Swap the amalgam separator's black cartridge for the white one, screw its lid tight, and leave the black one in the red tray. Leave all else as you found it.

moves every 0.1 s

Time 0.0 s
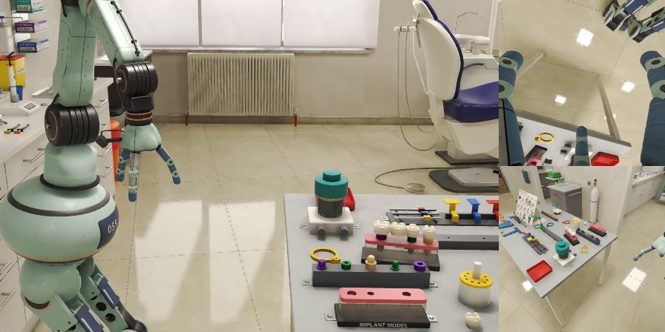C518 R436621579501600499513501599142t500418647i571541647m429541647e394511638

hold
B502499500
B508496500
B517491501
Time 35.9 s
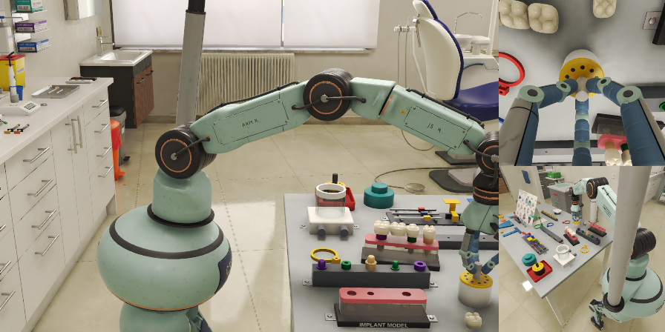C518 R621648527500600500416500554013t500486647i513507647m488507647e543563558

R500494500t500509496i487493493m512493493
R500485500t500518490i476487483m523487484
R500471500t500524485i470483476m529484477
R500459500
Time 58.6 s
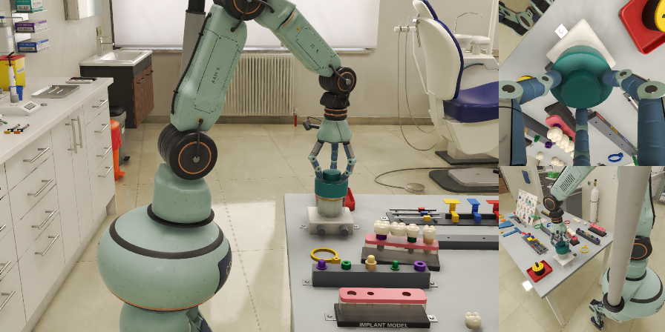C518 R556629624500600500592500540057t500463646i532518647m468518646e494514594

R500500500500448500500
R500500500501448500500
R500500500501448500500
R500500500500450500500
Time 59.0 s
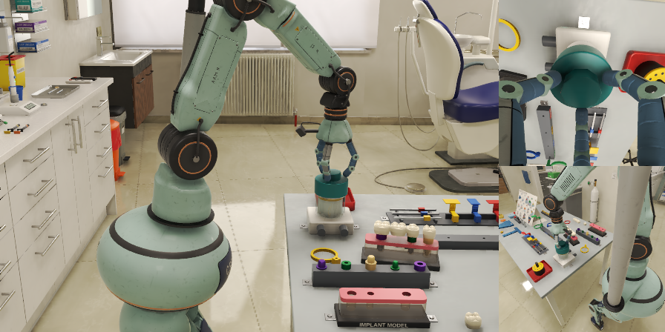C518 R556629624500600501537499593057t500463646i532518647m468518646e494514594

R500500500500454500500
R500500500500461500500t500505500i495497500m505497500
R500500500500473500500t500512500i490494500m510494500
R500500500500485500500t500509500i493496500m507496500
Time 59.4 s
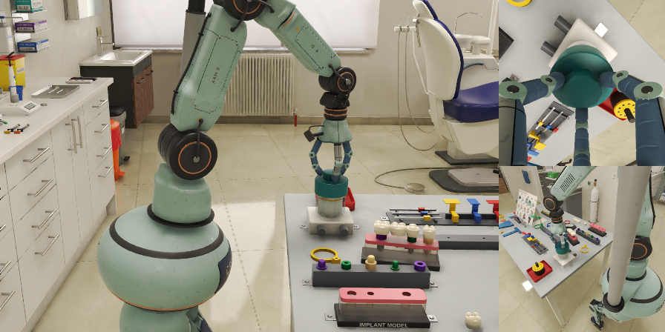C518 R556629624500600500487500599046t500469647i527516647m473515647e494514594

R500500500500494500500t500505498i492495497m508496497
Rt500514494i481487490m518490491
Rt500523489i471481482m529484483
Rt500525489i470481482m529484483
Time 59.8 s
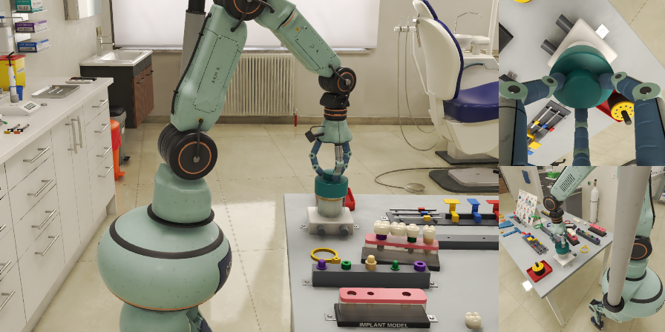C518 R556629624500600500485500599043t500470646i525516646m475513645e494514594

R500499500500501500500t500524489m529485484
R500499500500507500500
R500499500500516500500i471480482
R500499500500527500500
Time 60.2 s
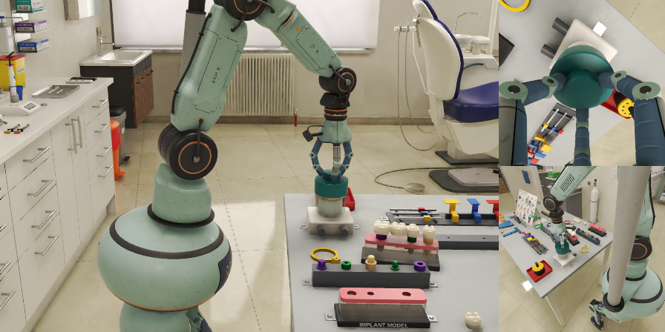C518 R556629624500600500497500600043t500470646i526515646m476515645e494514594

R500499500500536500500
R500499500500543500500
R499499500500548500500i469483483m526483485
R499499501499551500500
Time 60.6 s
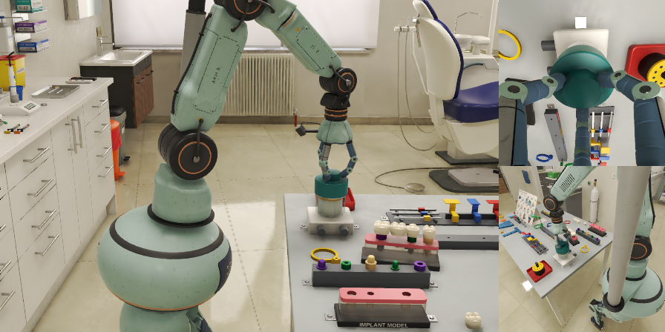C518 R556629624500600500564500577043t500470646i526514646m476515645e494514594

R500500501499551500500
R500500501500551499500
R500499501500551499500
R500499501499551500500
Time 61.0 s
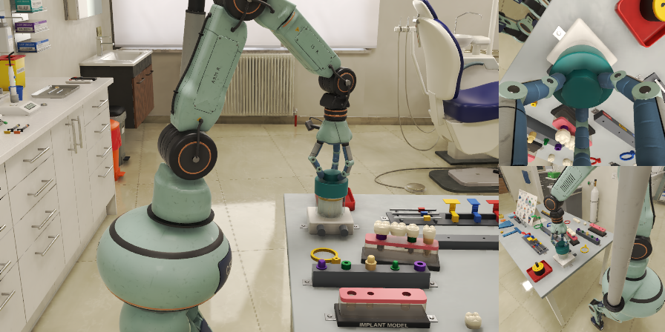C518 R556629624500600500599500511043t500470646i526514646m476514645e494514594

R500500501499551500500
R500500502500551500500
R500499502500551500500
R501499501499551500500
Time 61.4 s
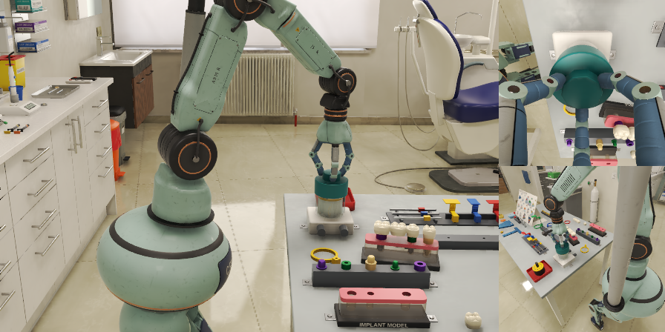C518 R556630624500600500580500439043t500470646i526515646m475514646e494514594

R501499502499550499500
R501499502500546499500
R501499501500539500500i471482483m527482484
R501499501500532500500
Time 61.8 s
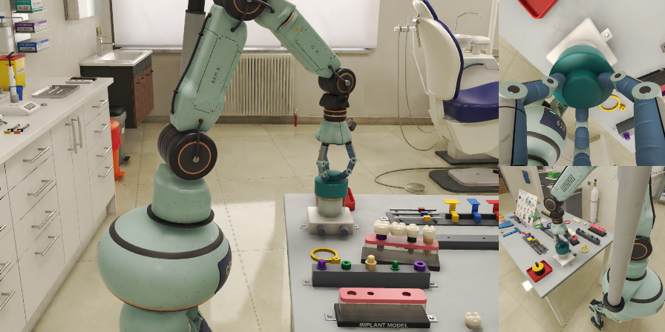C518 R555630624500600500527500404043t500470646i526515646m475514646e494514594

R501499501500527500500
R502499501500521500500
R502499501500516500500
R502499501500512500500i469486483m525480484
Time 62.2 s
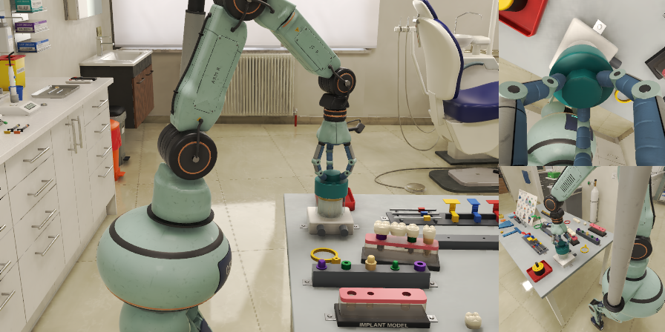C518 R555630624500600500501500400042t500470645i527512646m477516646e494514594

R502499501500510500500
R502499501500507500500i467488482m523477484
R502499501500504500500
R502499501500503500500
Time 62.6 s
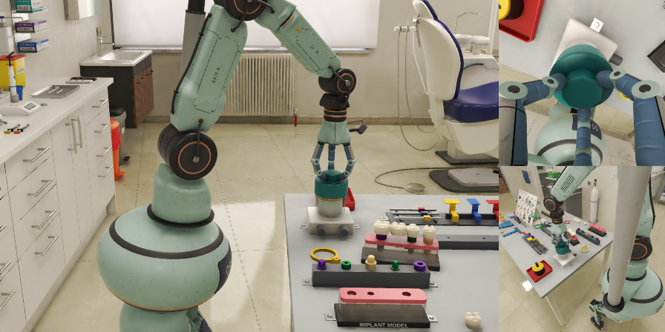C518 R555630624499600500491500400042t500471645i527512646m477517646e494514594

R502499501500504499500
R502499501500504499500i467489483m522475484
R502499501500503500500
R502499501500503500500
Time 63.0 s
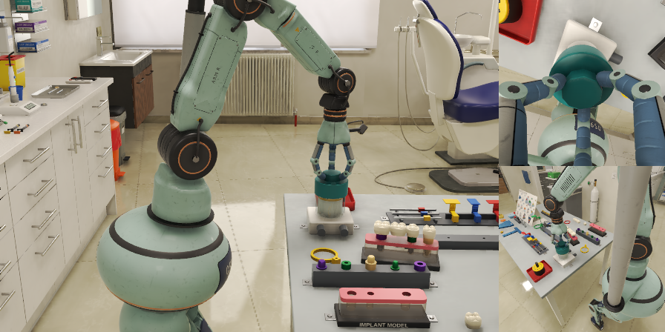C518 R555630624500600500487500401042t500471645i527512646m477517646e494514594

R502499501500504500500i466490482m522474483
R502499501500504500500
R502499501500504500500
R501499501500504500500
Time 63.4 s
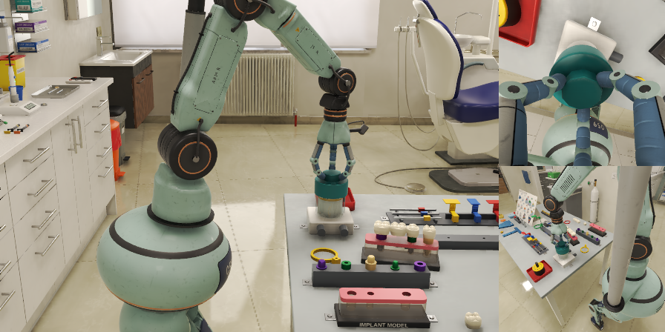C518 R556630624500600500484500401042t500471645i527512646m477516646e494514594

R501499501500504499500i466491483m522473483
R502499501500504499500
R502499501500504500500
R502499501500504500500
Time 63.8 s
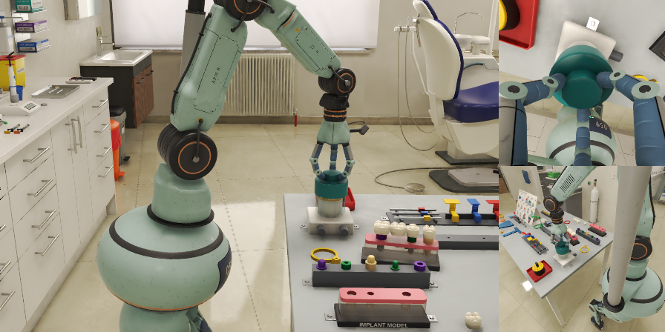C518 R556630624500600500479500402042t500471645i526513646m476516646e494514594

R501499501500504500500i466492483m521472483
R501499501500504500500
R501499501500504500500
R501499501500506500500
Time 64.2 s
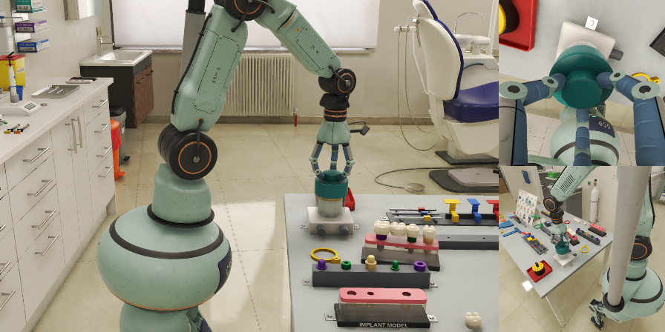C518 R556630624500600500475500403042t500471645i526513646m476516646e494514594

R501499501500508500500
R501499501500510500500
R501499501500510499500i465493482m521471482
R500500500500497500500
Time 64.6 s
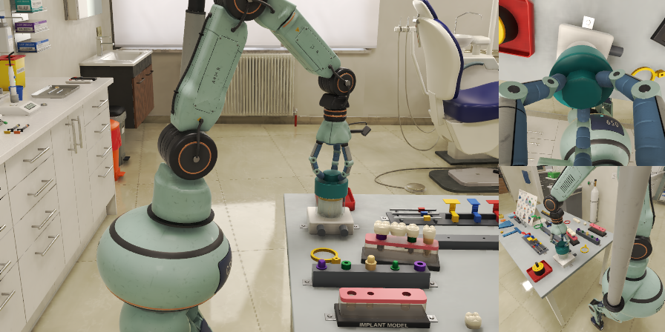C518 R556630624500600500466500406042t500471645i527512646m477516646e494514594

Ri464496482m520470482
hold
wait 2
Rt500511496i483494493m514485492
Rt500501500i499500500m501500500
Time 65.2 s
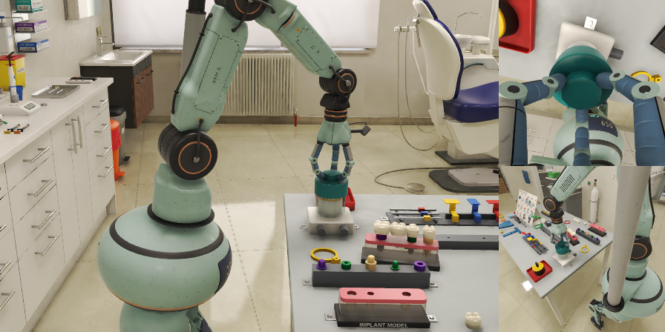C518 R556630624499600500473500404043t500470645i526513646m475515646e494515594

Rt500498500i502501500m498501500
Rt500497500i501502500m497501500
hold
Rt500499500
R500498500t500488500i511508500m489506500
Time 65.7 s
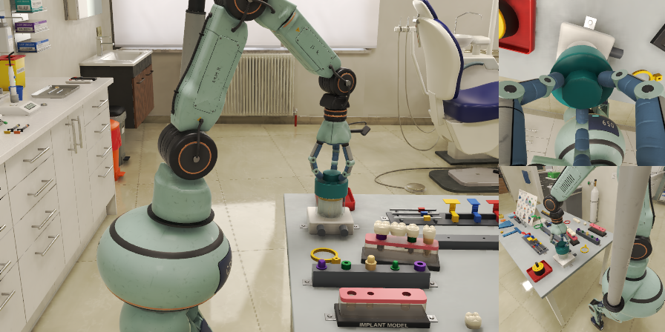C518 R556630624500600500471500404049t500467645i528514646m472517646e494514594

R500493500t500486501i516511500m487507500
R500484500t500487501i514510500
R499475500i507505500
R494467498i501501500
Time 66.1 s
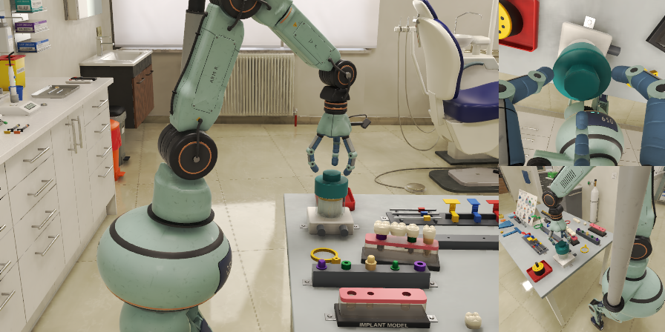C518 R555623624500600500471500404078t500453646i542524646m460523646e490513592

R487462495t500499500
R482464493
R480470492
R484477493
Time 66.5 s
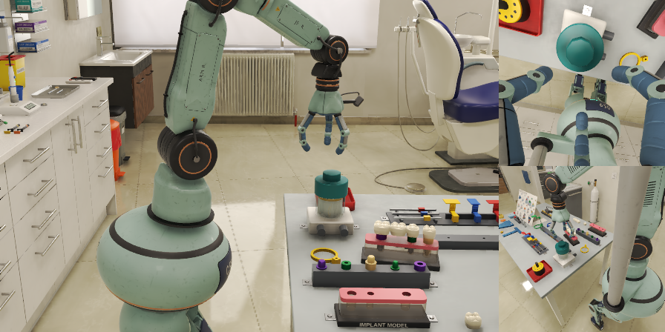C518 R548608621500600500471500404079t500453646i542524646m459524646e477510586

R490485496
R496492498
hold
R500500500
